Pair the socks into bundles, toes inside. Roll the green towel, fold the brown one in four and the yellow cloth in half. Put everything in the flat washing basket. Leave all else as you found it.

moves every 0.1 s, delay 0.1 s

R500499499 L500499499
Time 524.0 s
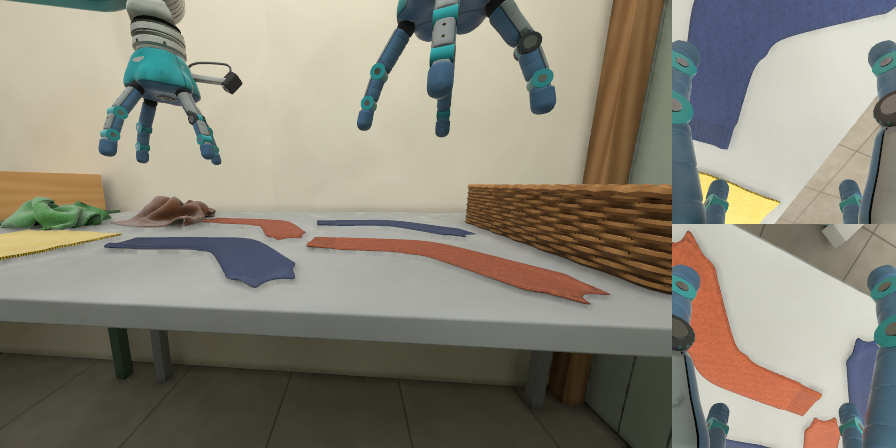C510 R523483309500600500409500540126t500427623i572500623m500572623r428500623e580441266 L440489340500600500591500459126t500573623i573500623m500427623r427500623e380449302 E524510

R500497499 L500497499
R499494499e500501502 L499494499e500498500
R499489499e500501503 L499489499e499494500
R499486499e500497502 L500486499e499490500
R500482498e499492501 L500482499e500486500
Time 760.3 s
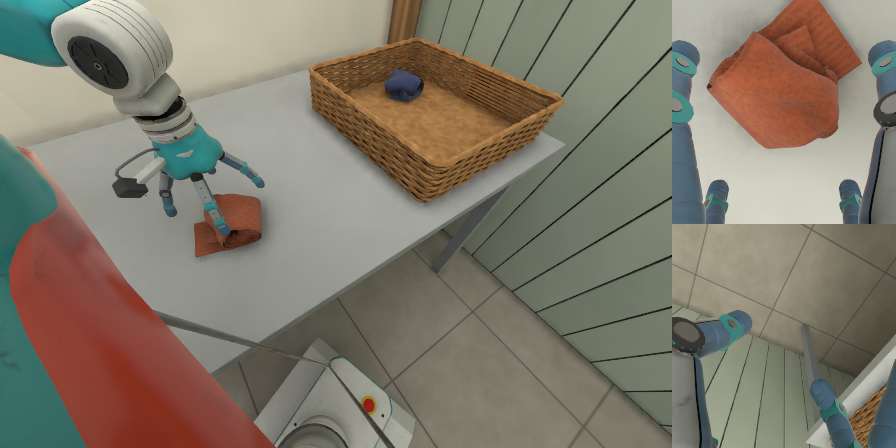C554 R595532263500600500474500597060t500463624i596500609m500536623r408500612e626473197 L449576319501600501409501459126t500573623i573500623m500427623r427500623e381495315 E537554

L499514499500500500500
L500514499
L500515500
L500516500
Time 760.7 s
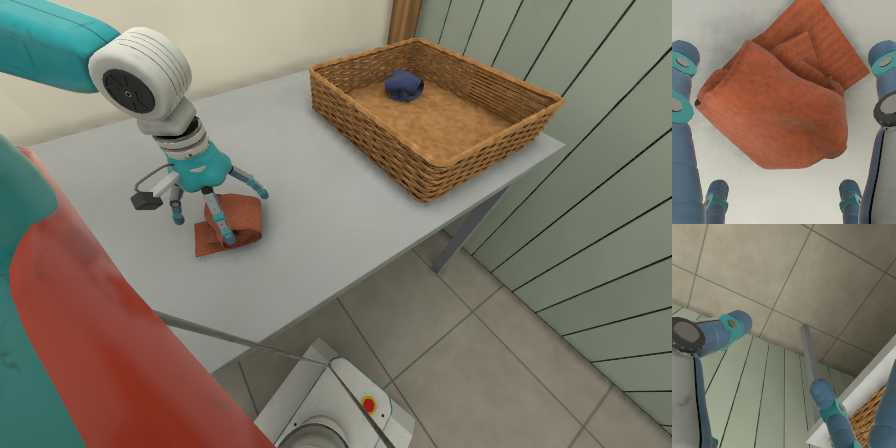C554 R595532263500600500474500597060t500463624i596500609m500536623r408500612e626473197 L449583319500600500409500459126t500573623i573500623m500427623r427500623e384501313 E537554

L499516499
L499516499
L500516500
L500513500
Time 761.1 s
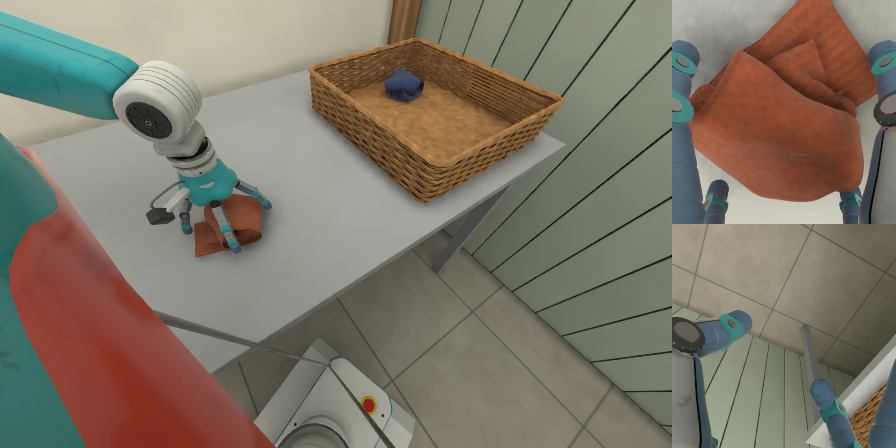C554 R595532263500600500474500597060t500463624i596500609m500536623r408500612e626473197 L449591319500600500409500459126t500573623i573500623m500427623r427500623e385505312 E537554

L500506499
hold
hold
Lt500497500i497500500m500503500r503500500
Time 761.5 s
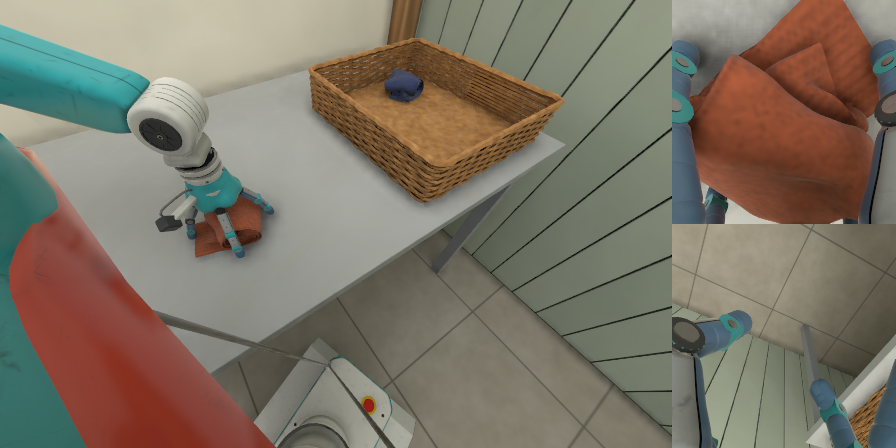C554 R595532263500600500474500597060t500463624i596500609m500536623r408500612e626473197 L449594319499600500409500459126t500573623i572500623m500427623r428500623e386506311 E537554

Lt500494502i492500503m500508503r508500503
Lt500488504i483500505m500517505r517500505
Lt500485504i480500504m500520504r519500504
Lt500488503i484500503m500516503r513500502
Lt500486502i480500502m500520502r517500501
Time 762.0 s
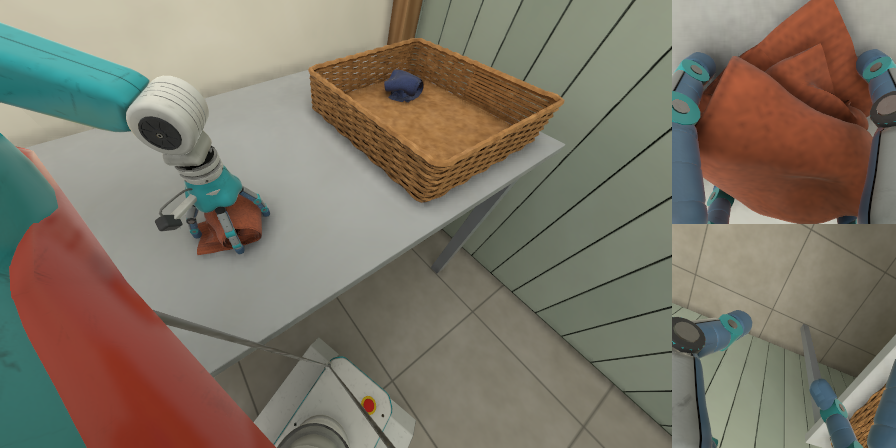C554 R595532263500600500474500597060t500463624i596500609m500536623r408500612e626473197 L450593319500600500409500459108t500562626i560500626m500441626r445500627e386506312 E537554

Lt500486501i478500501m500521501r518500500
Lt500484500i474500499m500525499r523500498
Lt500489499i481500498m500517498r514500498
Lt500492497i483500495m500514495r511500495
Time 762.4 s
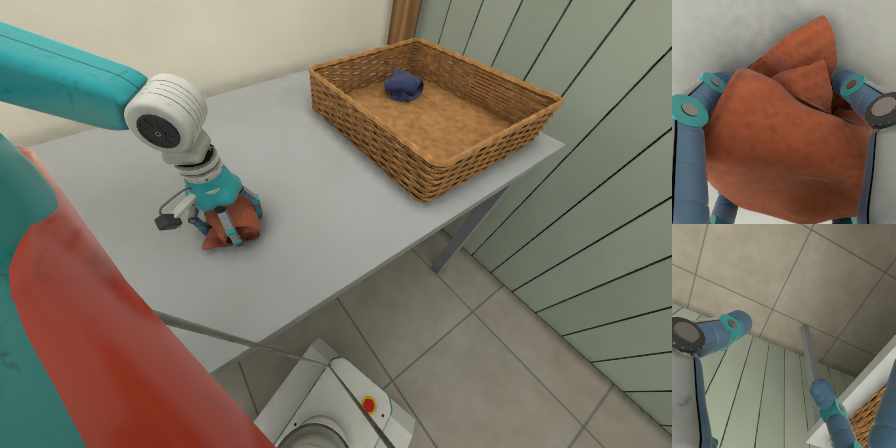C554 R595532263500600500474500597060t500463624i596500609m500536623r408500612e626473197 L450593319501600500409501459072t500546626i542500626m500461627r464500626e385506312 E537554

Lt500485495i483500494m500514494r510500494
Lt500488496i489500495m500509495r506500495
Lt500502499i506500500m500493500r491500500
Lt500519501i525500502m500475502r474500502
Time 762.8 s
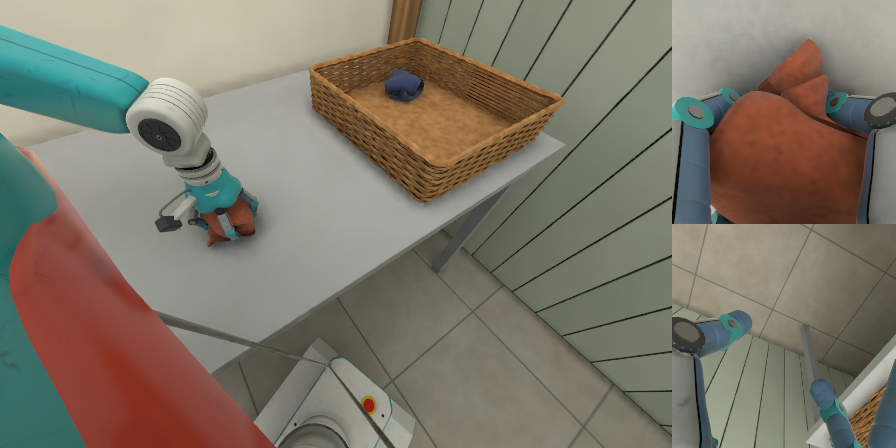C554 R595532263500600500474500597060t500463624i596500609m500536623r408500612e626473197 L449594319500600500409500459051t500535622i530500621m500470621r470500621e386506311 E537554

Lt500525501i530500502m500469502r470500502
Lt500519500i530500500m500471500r477500500
Li524500498m500477498r488500499
Lt500503500i519500497m500489498
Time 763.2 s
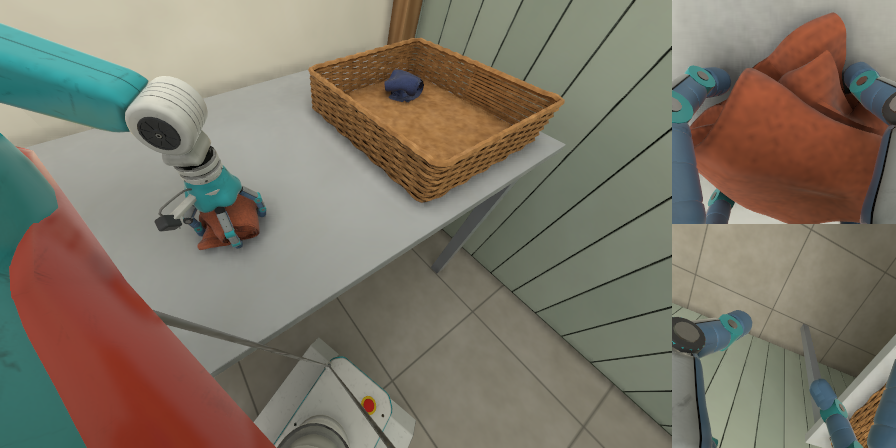C554 R595532263500600500474500597060t500463624i596500609m500536623r408500612e626473197 L449593319500600500409500459108t500560623i560500623m500438623r441500623e386506311 E537554

Lm500500499
Li501500500m500505501
Li493500501m500505501
Lt500497500i492500502m500506501r502500500
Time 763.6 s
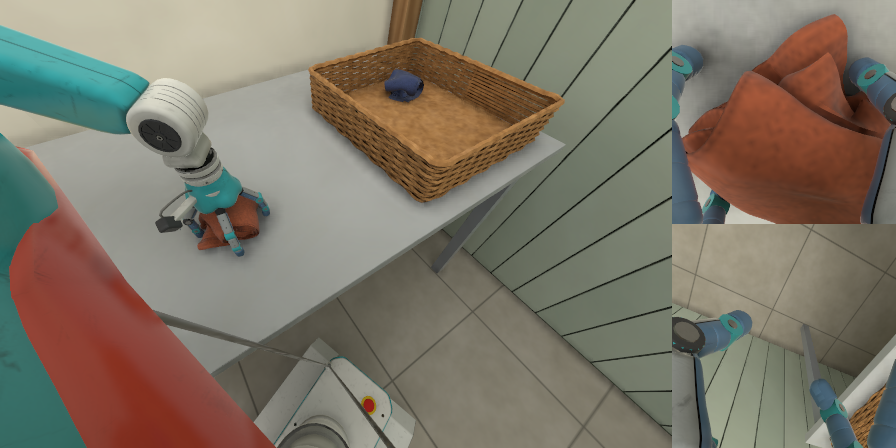C554 R595532263500600500474500597060t500463624i596500609m500536623r408500612e626473197 L450594319500600501409500459111t500560623i569500622m500436622r440500623e386506311 E537554

Li492500501
Lt500499501i493500502m500506502r505500501
Lt500491501i481500502m500518502r517500501
Lt500483501i470500501m500529500r529500499
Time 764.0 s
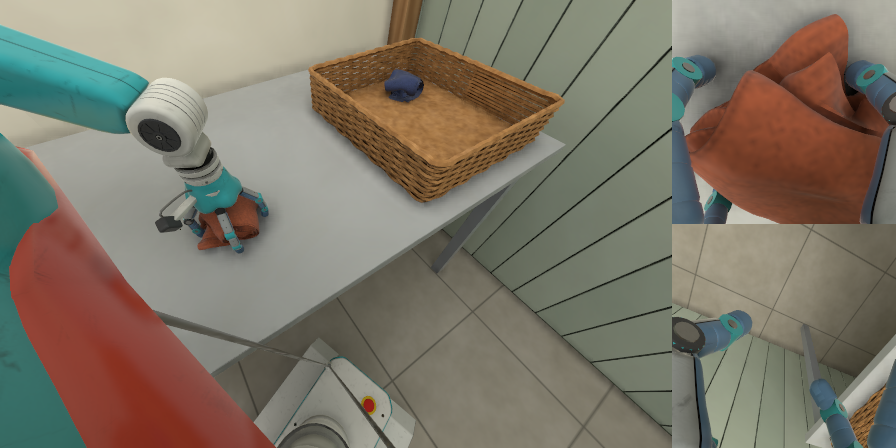C554 R595532263500600500474500597060t500463624i596500609m500536623r408500612e626473197 L450593319500600500409501459105t500558624i561500623m500440623r443500623e386506311 E537554

Lt500481499i469500499m500530498r528500497
Lt500490499i482500499m500516498r513500498
Lt500498499i497500499m500500499r498500500
Lt500500499
